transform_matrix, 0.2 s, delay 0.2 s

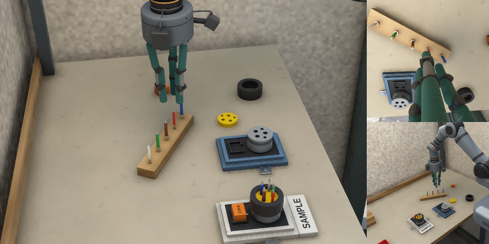R 610 20 977, -1 0 -100, 69 -73 0, 24. Camera 674 1090 1677, -6 -81 -59, -99 11 -4
matrix: 0.727 0.687 -0.005 0.610 0.687 -0.727 -0.005 0.020 -0.007 0.000 -1.000 0.977; gripper: 0.024

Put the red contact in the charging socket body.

matrix: 0.727 0.686 -0.005 0.610 0.686 -0.727 -0.006 0.015 -0.007 0.001 -1.000 0.956
